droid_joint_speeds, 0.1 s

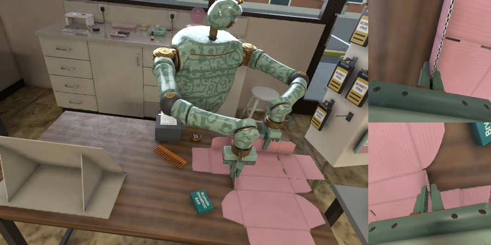R joints 92 19 -76 60 115 -112 -78, 641 -149 55, -1 6 -100, -45 -89 -5, 9. L joints 95 25 -90 90 116 -104 -18, 538 94 35, 0 -1 -100, 90 -44 0, 3. Torso joints 227. Base. Camera 1077 -613 686, -73 38 -57, 41 91 8

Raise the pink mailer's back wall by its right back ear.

[0.02, -0.07, -0.01, -0.15, 0.08, -0.10, -0.02, 0.91, 0.00, -0.01, 0.00, -0.01, 0.00, 0.00, 0.01, 1.00, 0.000, 0.000, 0.000, 0.00]
